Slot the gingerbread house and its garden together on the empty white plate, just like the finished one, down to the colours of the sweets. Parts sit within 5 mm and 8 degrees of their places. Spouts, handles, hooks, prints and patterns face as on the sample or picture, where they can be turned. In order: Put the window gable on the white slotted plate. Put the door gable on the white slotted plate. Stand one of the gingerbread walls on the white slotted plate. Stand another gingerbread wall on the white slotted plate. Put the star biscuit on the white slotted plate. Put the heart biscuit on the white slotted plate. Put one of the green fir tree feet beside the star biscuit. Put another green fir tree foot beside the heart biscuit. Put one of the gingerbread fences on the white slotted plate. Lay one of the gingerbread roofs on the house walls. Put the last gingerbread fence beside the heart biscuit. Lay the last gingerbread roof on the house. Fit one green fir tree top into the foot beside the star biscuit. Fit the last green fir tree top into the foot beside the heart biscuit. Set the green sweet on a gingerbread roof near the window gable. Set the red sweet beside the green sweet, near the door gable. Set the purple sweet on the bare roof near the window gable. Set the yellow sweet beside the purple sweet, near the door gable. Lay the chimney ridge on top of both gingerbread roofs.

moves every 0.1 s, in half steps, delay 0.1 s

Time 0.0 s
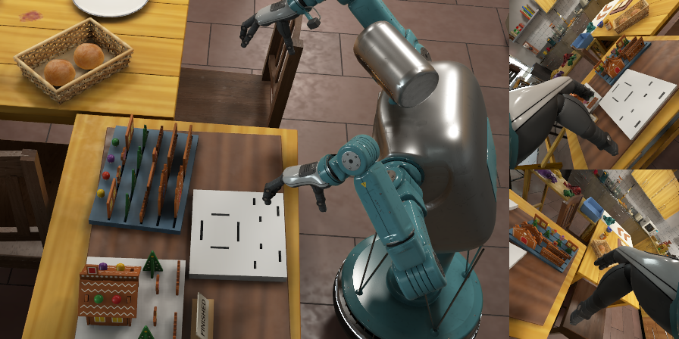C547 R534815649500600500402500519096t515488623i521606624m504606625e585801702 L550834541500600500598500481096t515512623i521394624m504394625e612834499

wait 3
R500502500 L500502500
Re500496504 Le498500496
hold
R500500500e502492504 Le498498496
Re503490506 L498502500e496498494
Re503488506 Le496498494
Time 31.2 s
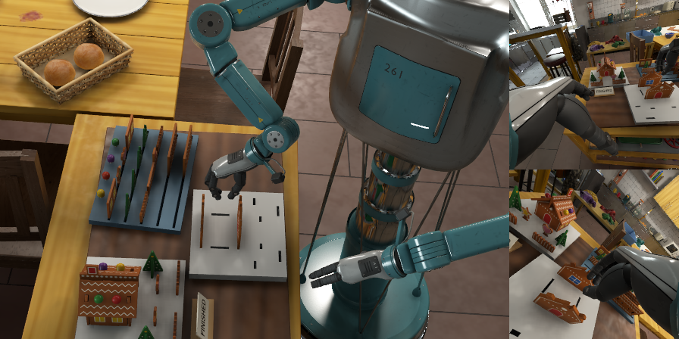C547 R507860568496600498400496503014t515532625i521561625m504561625e497774617 L573841502480587546592500539096t515512623i521394624m504394625e672787511

R393508521502502498500e479478558
R393510521502504498500e486484545
R393512521502504498500e489486539
R393512521500504498500e493490531
R393514521500504498500e496494522
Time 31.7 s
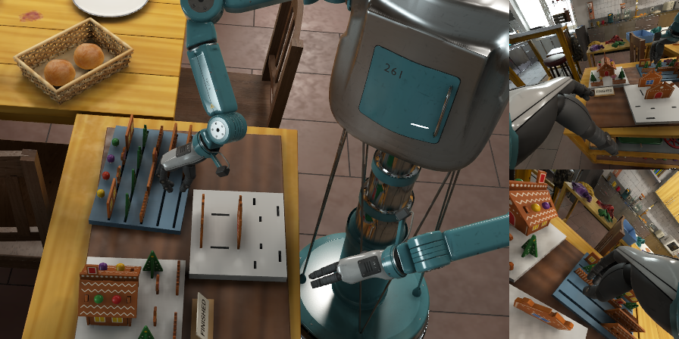C547 R481863574498600499400498506014t515532625i521561625m504561625e494770627 L573841502480587546592500539096t515512623i521394624m504394625e672787511

R393518521e499502512
R395522519502502500500e502508502
R401526518502502500500e505516490
R409530518500502500500e507522483
R427530514e508526477
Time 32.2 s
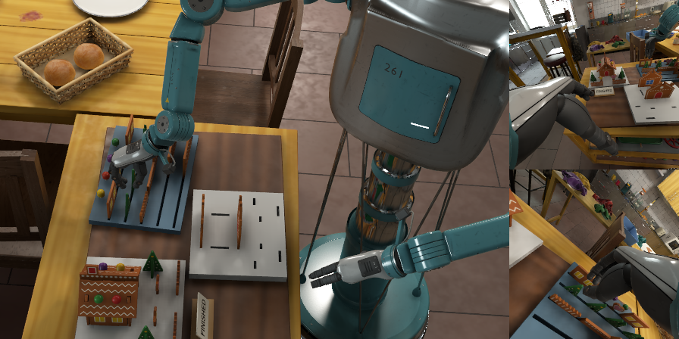C547 R451870580500600500400500508014t515532625i521561625m504561625e494772628 L573841502480587546592500539096t515512623i521394624m504394625e672787511

R455530510
R476522504
hold
hold
hold
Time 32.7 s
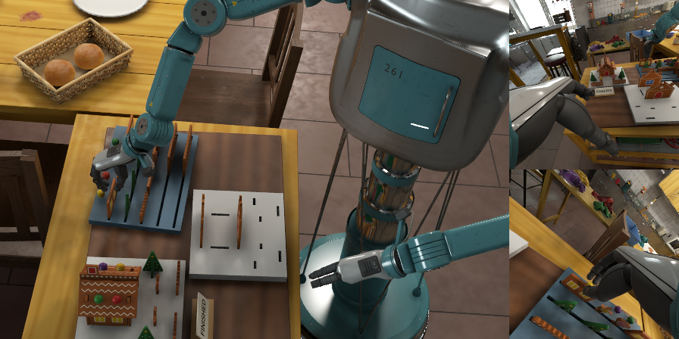C547 R444874581500600500400500508014t515532625i521561625m504561625e496776625 L573841502480587546592500539096t515512623i521394624m504394625e672787511

hold
hold
R500514500
R500528500
R500532500
R500526500
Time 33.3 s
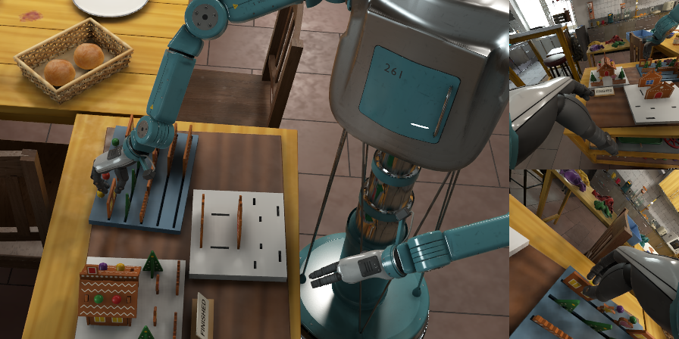C547 R444877581500600500400500508014t515532625i521561625m504561625e497778624 L573841502480587546592500539096t515512623i521394624m504394625e672787511

R500514500
hold
R500500500
hold
Rt500505499i500498500m500497500
Rt500507499i500496500m500495500
Ri500496500m500495500
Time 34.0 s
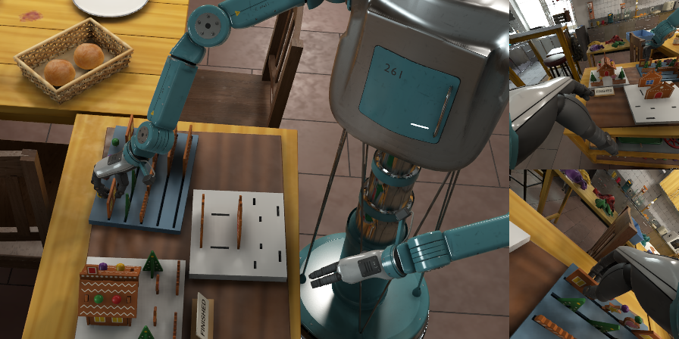C547 R444881581500600500400500508012t515533625i521561625m504560625e498781622 L573841502480587546592500539096t515512623i521394624m504394625e672787511

Rt500504500i500495500m500495500
Rt500499500i500495500m499500500
Ri500495500
Rt501504499i500499499m500498499
Rt501510497i499498498m501496499
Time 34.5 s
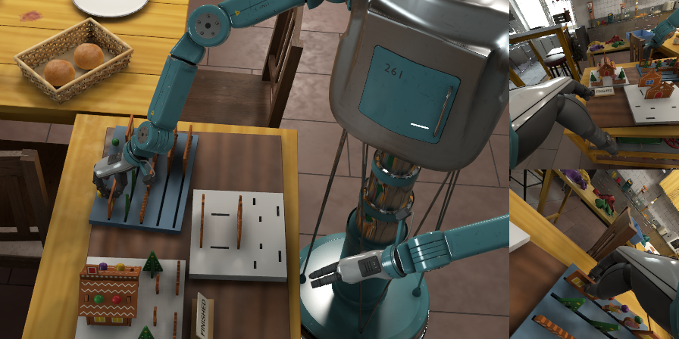C547 R444881581500600500400500508005t515536625i521555626m504557626e498781622 L573841502480587546592500539096t515512623i521394624m504394625e672787511

Rt501513496i499496498m501495499
Rm500496498
R500498500t501510497i500494498
R500484500
R500464500
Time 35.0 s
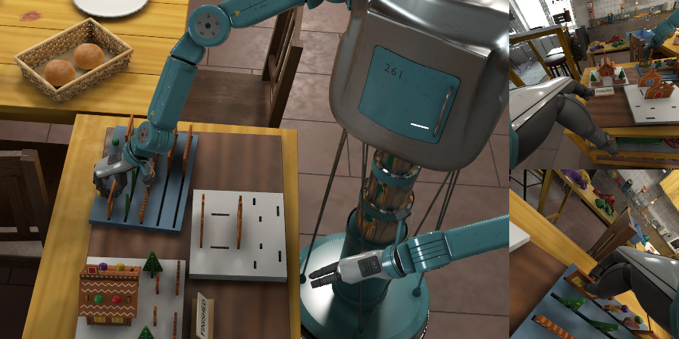C547 R444881581500600500400500508002t515539624i521556625m504556625e498781622 L573841502480587546592500539096t515512623i521394624m504394625e672787511

R504444498500498498500
R508428495500492498500
R521422490500482500500e480440546
R535426483500470500500e484444548
R546440478500460500500e490458549
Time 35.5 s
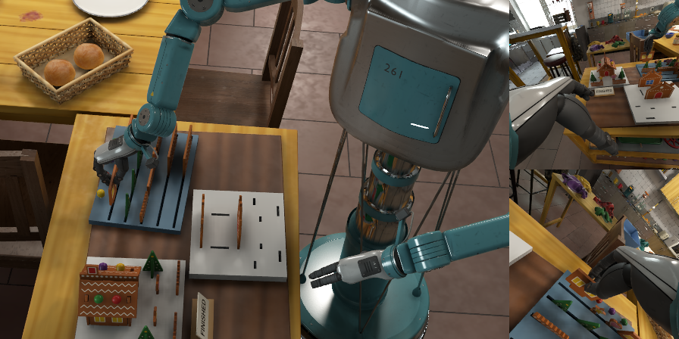C547 R446865580500600500400500502002t515539624i521556625m504556625e493770631 L573841502480587546592500539096t515512623i521394624m504394625e672787511

R554454475500454500500e494470543
R558464473500452500500
R562472473500450500500
R564478470498450500500
R566482470500452500500
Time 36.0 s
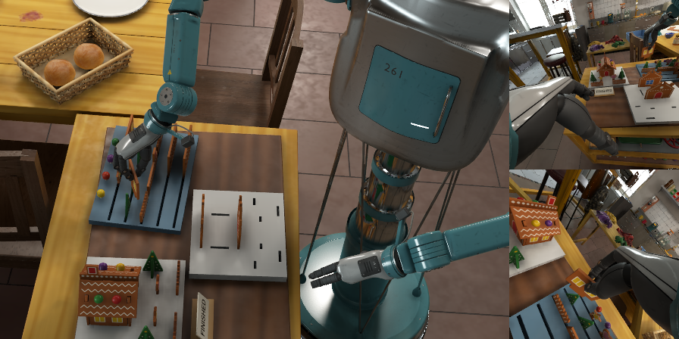C547 R461853573499600500408499461002t515539624i521556625m504556625e492762642 L573841502480587546592500539096t515512623i521394624m504394625e672787511

R568484472500452500500
R568486472500450500500
R568490472498450500500e500492498
R568492472498452500500
R568494472500452500500
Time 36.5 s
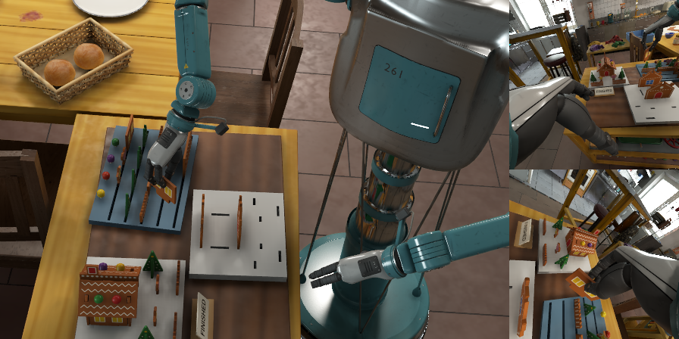C547 R479849565499600499435498424002t515539624i521556625m504556625e492760645 L573841502480587546592500539096t515512623i521394624m504394625e672787511

R570498472500450500500
R570500474500450500500e499504486
R568504474500452500500
R570512474500454500500
R570522474500458500500
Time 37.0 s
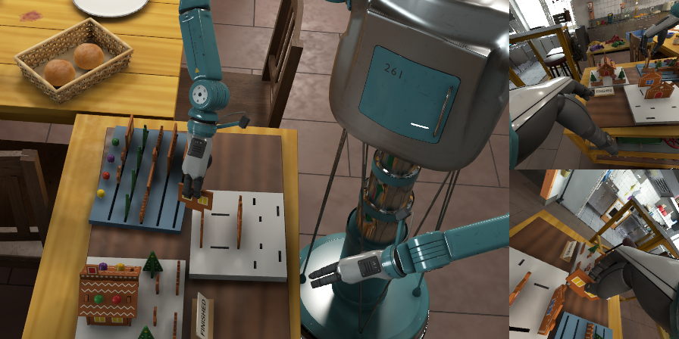C547 R498848558499600498476498403002t515539624i521556625m504556625e491760641 L573841502480587546592500539096t515512623i521394624m504394625e672787511

R558538479500470498500
R543548484500482498500
R523548492500490500500
R510540497
R502522500
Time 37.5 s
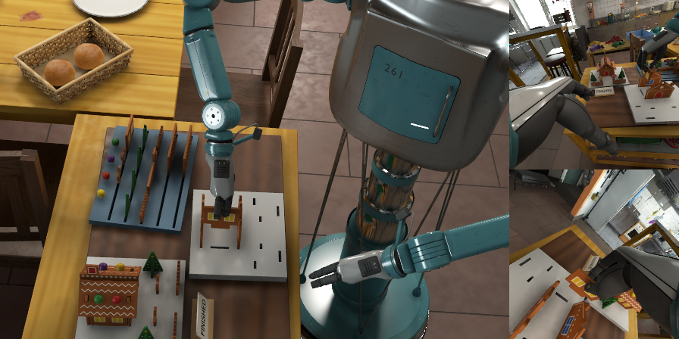C547 R511858553499600498501498400002t515539624i521556625m504556625e492765631 L573841502480587546592500539096t515512623i521394624m504394625e672787511

R500506500
hold
hold
hold
R500510500502498500500
R500520502504496498500
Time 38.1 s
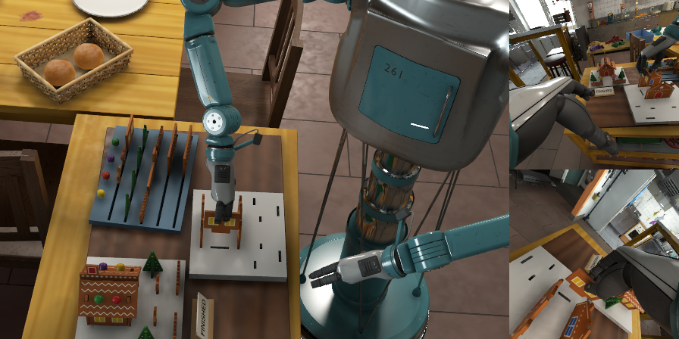C547 R512861553499600498501498400002t515539624i521556625m504556625e493768631 L573841502480587546592500539096t515512623i521394624m504394625e672787511

R500524502
R500524500
R500532500
R500540500
R500540498
